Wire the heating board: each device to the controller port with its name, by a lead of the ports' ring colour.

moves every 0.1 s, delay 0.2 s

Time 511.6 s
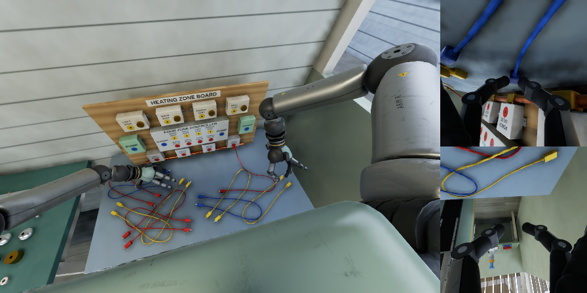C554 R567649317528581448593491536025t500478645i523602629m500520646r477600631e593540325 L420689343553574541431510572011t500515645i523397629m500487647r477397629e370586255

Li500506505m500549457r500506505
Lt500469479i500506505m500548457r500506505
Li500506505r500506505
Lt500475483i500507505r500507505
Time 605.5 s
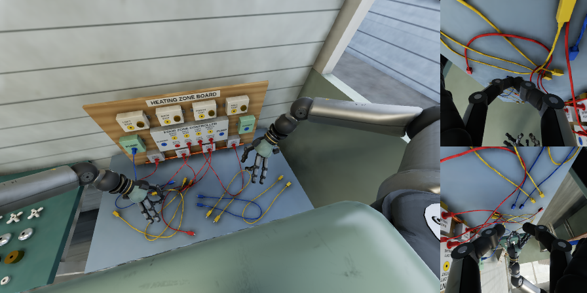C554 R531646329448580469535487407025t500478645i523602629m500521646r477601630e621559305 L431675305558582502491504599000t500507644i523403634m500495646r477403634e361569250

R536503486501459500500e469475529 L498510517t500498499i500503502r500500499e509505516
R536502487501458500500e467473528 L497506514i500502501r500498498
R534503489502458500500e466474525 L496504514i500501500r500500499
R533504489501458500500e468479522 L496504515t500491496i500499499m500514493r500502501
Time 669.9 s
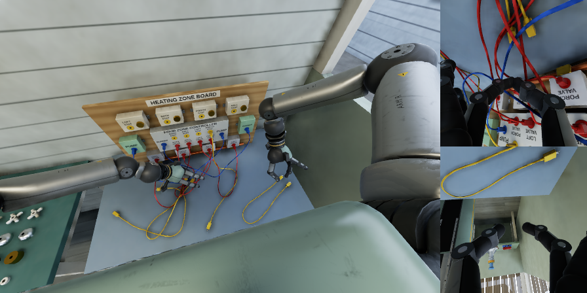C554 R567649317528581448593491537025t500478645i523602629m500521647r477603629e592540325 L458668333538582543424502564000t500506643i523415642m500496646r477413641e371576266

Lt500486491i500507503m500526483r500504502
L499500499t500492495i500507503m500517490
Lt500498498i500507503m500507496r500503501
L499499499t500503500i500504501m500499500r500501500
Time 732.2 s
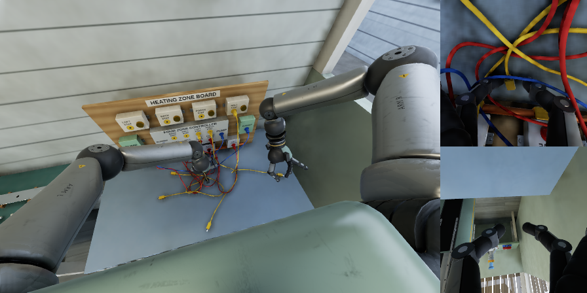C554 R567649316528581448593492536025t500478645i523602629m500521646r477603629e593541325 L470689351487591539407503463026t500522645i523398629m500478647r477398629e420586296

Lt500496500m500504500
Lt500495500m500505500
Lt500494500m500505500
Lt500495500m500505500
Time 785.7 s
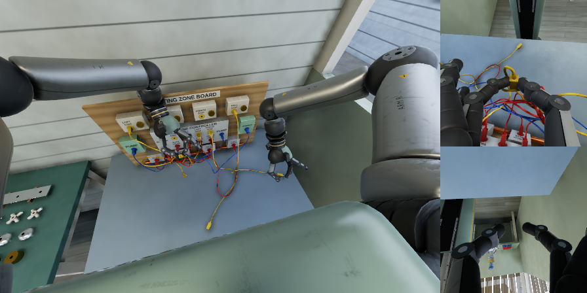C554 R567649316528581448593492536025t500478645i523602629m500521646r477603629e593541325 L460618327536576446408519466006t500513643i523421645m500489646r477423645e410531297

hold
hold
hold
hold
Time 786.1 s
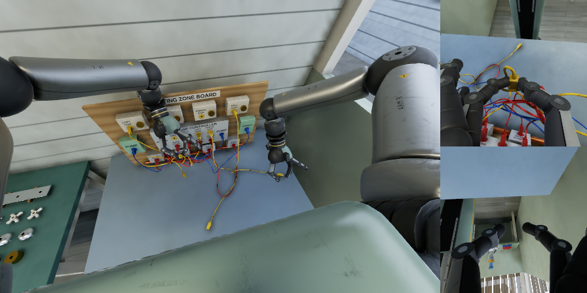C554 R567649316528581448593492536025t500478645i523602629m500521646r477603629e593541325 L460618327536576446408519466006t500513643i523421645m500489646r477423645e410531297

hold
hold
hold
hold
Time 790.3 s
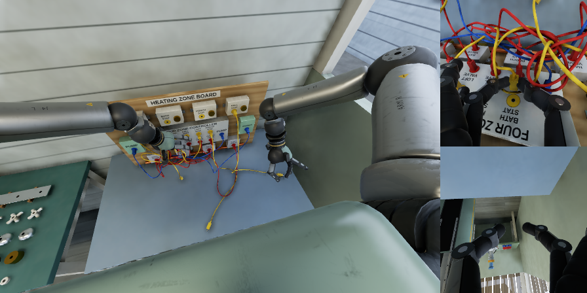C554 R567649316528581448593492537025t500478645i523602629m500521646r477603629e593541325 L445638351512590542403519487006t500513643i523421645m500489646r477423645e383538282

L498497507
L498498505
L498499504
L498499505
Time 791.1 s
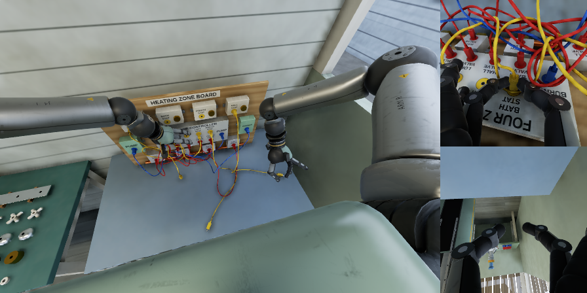C554 R567649316528581448593492536025t500478645i523602629m500521646r477603629e593541325 L443637357512589543403519487006t500513643i523421645m500489646r477423645e384538283

L496499512501499500500
L497499509
hold
hold
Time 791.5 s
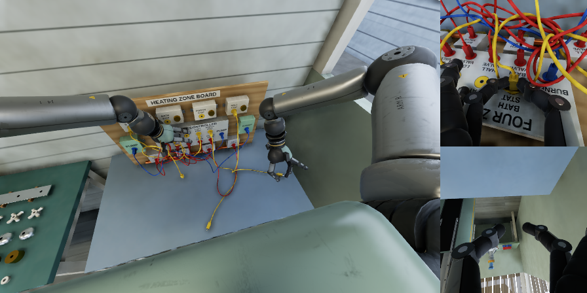C554 R567649317528581448593492536025t500478645i523602629m500521646r477603629e593541326 L443637360513590543403519488006t500513643i523421645m500489646r477423645e384538285

hold
hold
hold
L498498504
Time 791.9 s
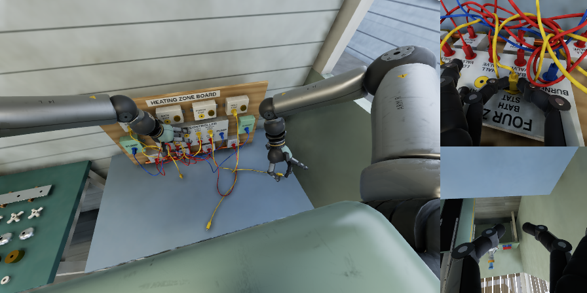C554 R567649317528581448593492536025t500478645i523602629m500521646r477603629e593541326 L443637360512590542403519487006t500513643i523421645m500489646r477423645e384538285

L499499501
L499499498
L500499496
hold
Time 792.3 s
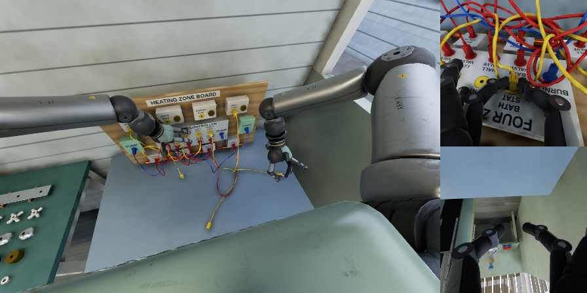C554 R567649317528581448593492537025t500478645i523602629m500521646r477603629e593541326 L443637359512589543403520487006t500513643i523421645m500489646r477423645e384538284

hold
hold
hold
L500499498t500469480i500499499m500548461r500497499
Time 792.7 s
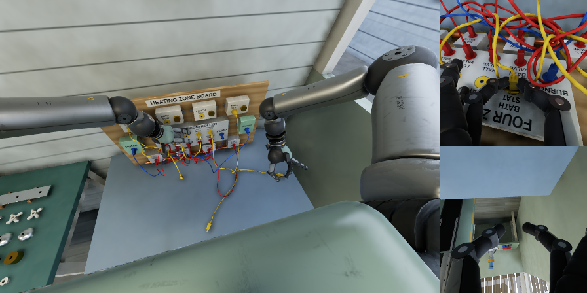C554 R567649316528581448593492537025t500478645i523602629m500521646r477603629e593541325 L443637358512589544403519487006t500513643i523421645m500489646r477423645e384538283

L499499499t500483492i500489494m500530482r500488494
Lt500502500i500481489m500502497r500481489
Lt500509502i500483489m500491500r500482488
Lt500510502i500487491m500490500r500487491
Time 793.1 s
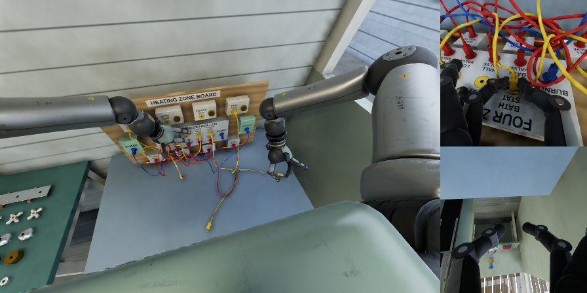C554 R567649316528581448593492537025t500478645i523602629m500521646r477603629e593541325 L443637358512589544403520487007t500513643i523416642m500488646r477416642e384538283

Lt500510502i500492493m500491501r500491493
Lt500509502m500491502
Lt500509502m500491502
R500500500500502500500 L501496497m500490502
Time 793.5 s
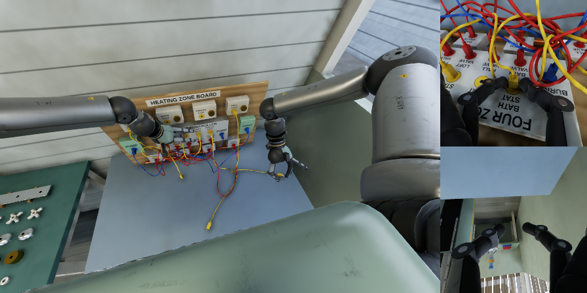C554 R567649316528581448593492536025t500478645i523602629m500521646r477603629e593541325 L443637359512589544403519487017t500519644i523400631m500483645r477399631e384538283

R502501502500507500500 L502489495t500508502m500490502e501491499
R504502504500516500500 L503477489m500489502
R505502504500527501500 L505463482t500507501m500490502
R506502504500536501500 L503454472500500499500t500506501m500491502
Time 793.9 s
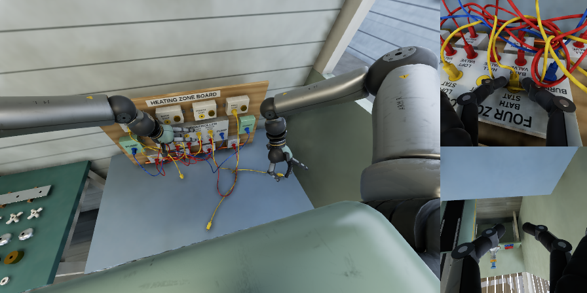C554 R567649317525581447594492532025t500478645i523602629m500521646r477603629e594541324 L443635358512589544403520487022t500522645i523398629m500482645r477398629e384537283

R508503505500542500500 L497452463501500498500t500501500m500496501e481475470
R507503505500543501500 L486458457501500496500t500490497i500502502m500512496r500502501e471482457
R507503504500544501500 L472466455501500493500t500478492i500504503m500531488r500504503e461495442
R505503504501544500500 L461475456501500492500t500498500i500499500m500501500r500499499
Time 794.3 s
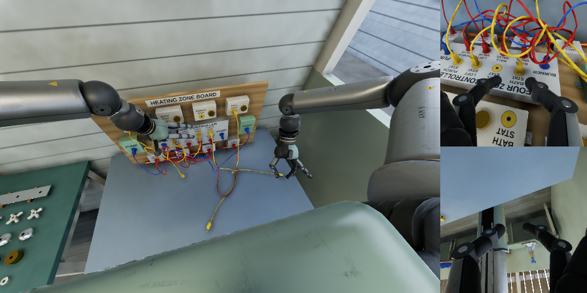C554 R569651319497581441598492483025t500478645i523602629m500521646r477603629e608545316 L444618347513589544403521487035t500527646i523398629m500474647r477397629e378527273

R504504504501545500500 L453483458501500492500m500492504
R505504504500544501500 L450490459501500494500
R507504504500544501500 L449495460501500495500
R506504503501543500500 L451501461
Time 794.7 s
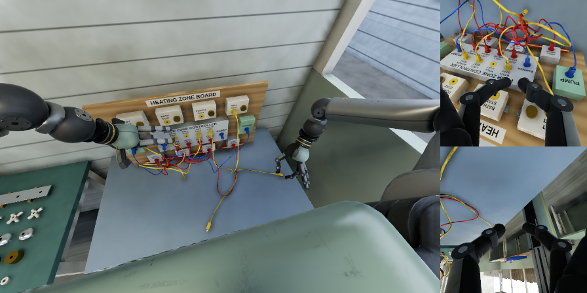C554 R571653322461581457567493426025t500478645i523602629m500521646r477603629e627552297 L429606329522586546406531488015t500517644i523398629m500485645r477398630e360529245

R506505503501544500500 L452508462500500499500
R505505504501544500500 L454517463
R504506503500543500500 L457527465
R502506503500543501500 L462533468e511533457
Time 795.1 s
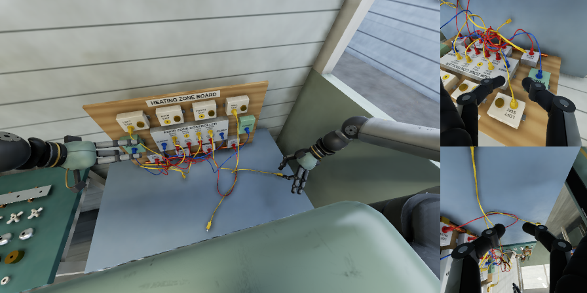C554 R574656326442581496498494400025t500478645i523602629m500521646r477603629e640556266 L405607311527584548408536488024t500522645i523397629m500480647r477397629e354551206

R502507504501545501500e504497464 L466537471
R502506504501545500500e502491481 L476531479
R503507504500544500500e500490499 L484523485
R502507505500544500500e500492516 L492512493
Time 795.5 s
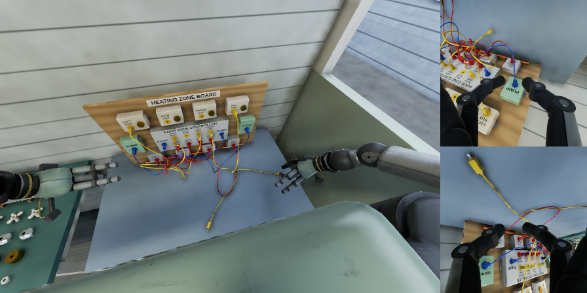C554 R575658328449581528445494417025t500478645i523602629m500521646r477603629e642556254 L391620299527584548408536488024t500522645i523397629m500480647r477397629e358561192

R501508505500544500500e498497533 L497504497
R500509505500542500500e495506541
R500509504499541500500
R500508503499536500500 L501499500
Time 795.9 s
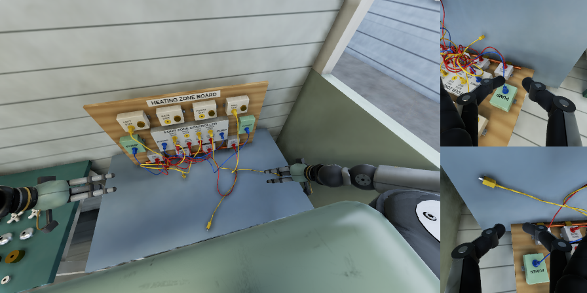C554 R577662331483582555403495478025t500478645i523602629m500521646r477603629e641554264 L387627295527584547407536488024t500522645i523397629m500480647r477397629e361564188

R500506502500526500500
R501503502500517499500
R501503501500514499500
R501504501499514500500
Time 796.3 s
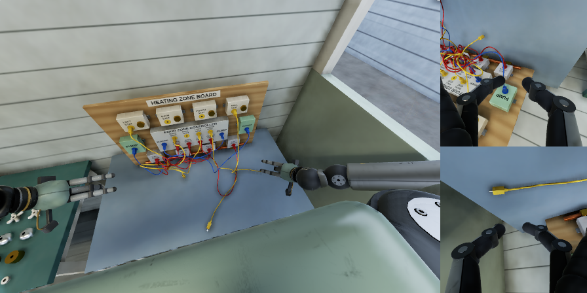C554 R578665333510582557403495524025t500478645i523602629m500521646r477603629e637560278 L387627295527584547407536488024t500522645i523397629m500480647r477397629e361564187

R501504501499514500500
R502503501499515500500e476511542 L500500499
R503504501500515500500
R503504502500516499500
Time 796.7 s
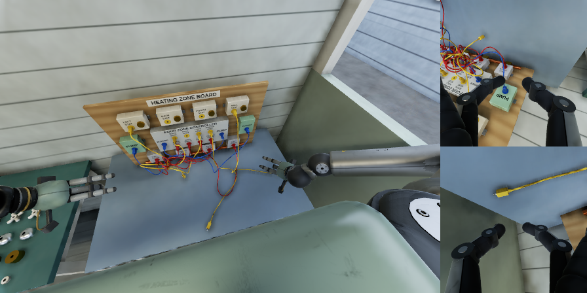C554 R578667334521582553410496543025t500478645i523602629m500521646r477603629e629564292 L387627295526584547407536488024t500522645i523397629m500480647r477397629e361564187

R503504501499516499500
R501505501499516500500e464507538
R502505501499516500500e458489542
R503505503499520499500e453481545
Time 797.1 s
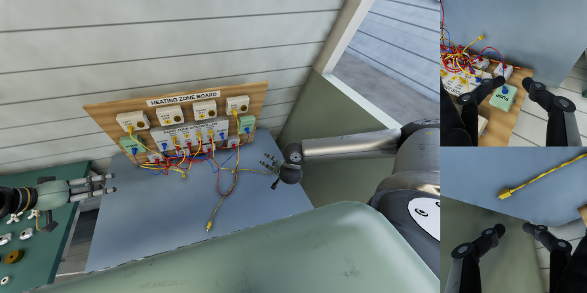C554 R579668335531582548420495559025t500478645i523602629m500521646r477603629e620569304 L387627295527584547407536488024t500522645i523397629m500480647r477397629e361564187

R504508505499531499500e446484542
R504512507499541499500e446490535
R503514508498544499500e454494525
R503517507498543500500e469503514
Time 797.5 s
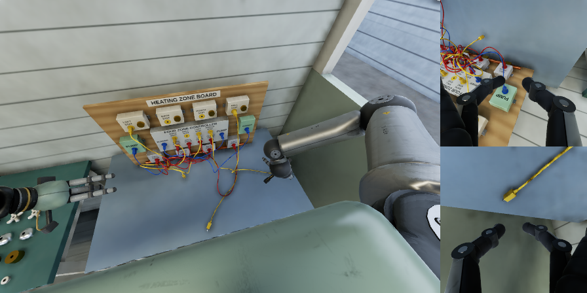C554 R580671336545582536443496582025t500478645i523602629m500521646r477603629e601564322 L387627295526584547407536488024t500522645i523397629m500480647r477397629e361564187

R503522507499537501500e480513506
R504525505500528501500
R503524503500515501500
R502519501
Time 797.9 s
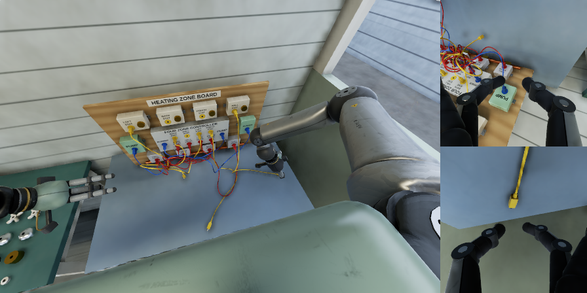C554 R582678339558581502501497600025t500478645i523602629m500521646r477603629e587565328 L387627295527584547407536488024t500522645i523397629m500480647r477397629e362564186

R501509500500500500500
hold
hold
R501500499
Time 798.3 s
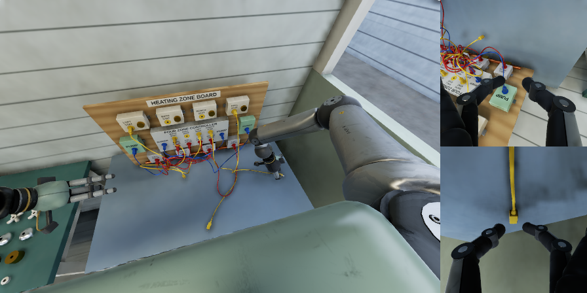C554 R582686340557582494514498599025t500478645i523602629m500521646r477603629e583571328 L387627294527584547407536488024t500522645i523397629m500480647r477397629e361564186

hold
hold
R501500500 L502498500
R502500500
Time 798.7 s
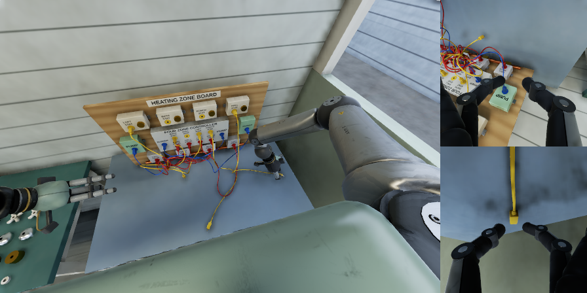C554 R582686340557582494514498599025t500478645i523602629m500521646r477603629e583571328 L387627295527584547407536488024t500522645i523397629m500480647r477397629e361564187

hold
hold
hold
R500502499500499500500
R500505500500498500500
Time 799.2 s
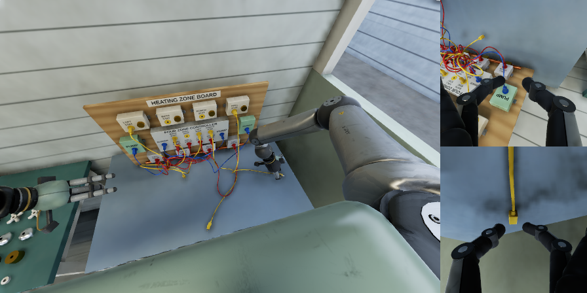C554 R583687340557582494514498599025t500478645i523602629m500521646r477603629e583571328 L387627295527584547407536488024t500522645i523397629m500480647r477397629e361564187

R501507500
R501507500501499501500
R500506499
R501504499500499500500
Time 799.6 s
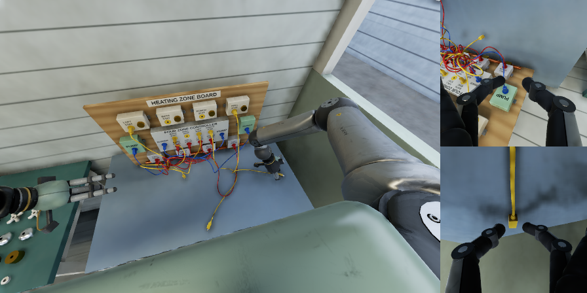C554 R583689341557582495512497599025t500478645i523602629m500521646r477603629e583573328 L387627295527584547407536488024t500522645i523397629m500480647r477397629e361564187

R501503500
R500502500
R500501499
hold
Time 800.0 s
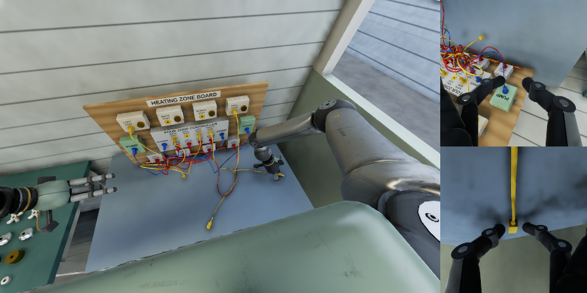C554 R582691341558582496511497599025t500478645i523602629m500521646r477603629e582574328 L387627295527584547407536488024t500522645i523397629m500480647r477397629e361564187

Rt500501500m500499500
Rt500505500m500496500
hold
Rt500505500m500496500
Rt500505500m500496500
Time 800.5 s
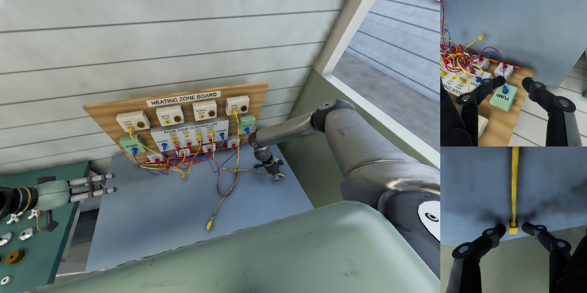C554 R582691341557582496511497599019t500481645i523602629m500518646r477603629e582574328 L387627295527584547407536488024t500522645i523397629m500480647r477397629e361564187

Rt500505500m500496500
Rt500505500m500496500
Rt500501500m500499500
Rt500514493i500497502m500478489r500498501
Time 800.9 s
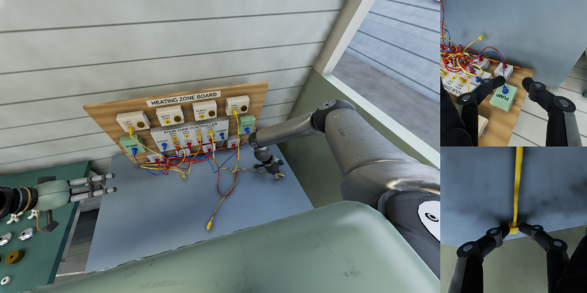C554 R582691341557582496511497599012t500485645i523602629m500515647r477603629e582574328 L387627295527584547407536488024t500522645i523397629m500480647r477397629e361564187

Rt500528483i500494505m500459472r500496504
Rt500537474i500494505m500450457r500494505
Rt500535475i500494505m500451458r500494505
Ri500494505r500494505
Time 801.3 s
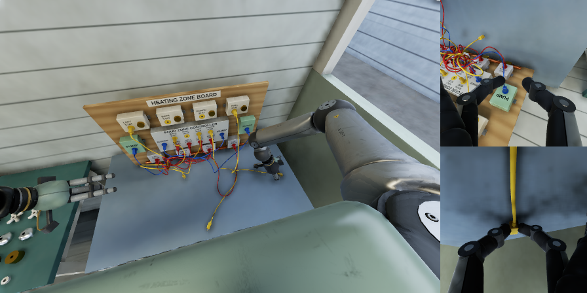C554 R582691341557582496511497599007t500488644i523598633m500513645r477599632e582574328 L387627295527584547407536488024t500522645i523397629m500480647r477397629e361564187

Ri500493505m500450458r500494505
Rt500533477i500493504r500493505
Ri500493504r500495503
Ri500493504r500497502
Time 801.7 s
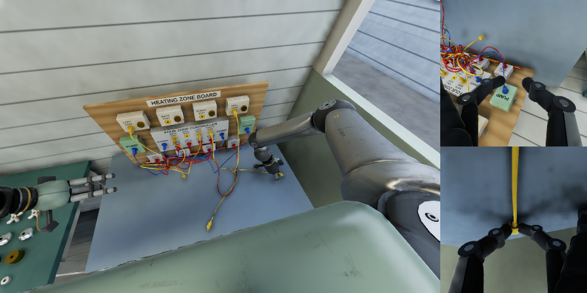C554 R582691341557582496511497599006t500489643i523590639m500513645r477592638e582574328 L387627295527584547407536488024t500522645i523397629m500480647r477397629e361564187

R501498499i500493504r500497502
R500492498500498500500i500493504r500496502
R498484496501494500500i500493504r500497501
R494475494502483500500e506479503
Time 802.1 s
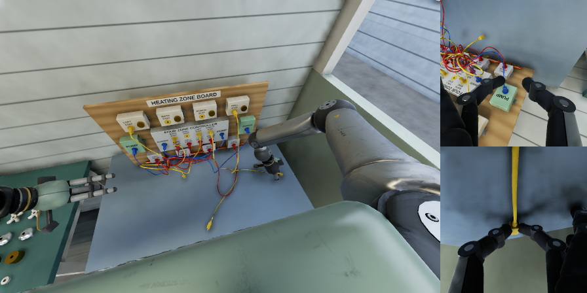C554 R582690341558582496511497599006t500489643i523584642m500513645r477588641e582574328 L387627295527584547407536488024t500522645i523397629m500480647r477397629e361564187

R490469491503471500500i500497501r500496502 L501499499
R487468488504463500500r500494503
R485473487504460500500
R482477487504457501500
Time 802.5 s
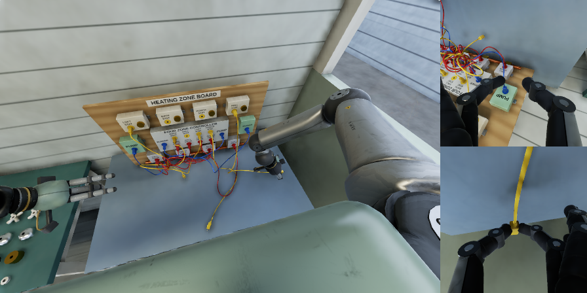C554 R579679338555582517479494598006t500489643i523578645m500513645r477583643e585566329 L387627295527584547407536488024t500522645i523397629m500480647r477397629e361564187

R482481488504460502500r500497501e514488495
R487488491503471502500e513489494
R494494495501485501500e510492495
R496497498500491501500e511494494
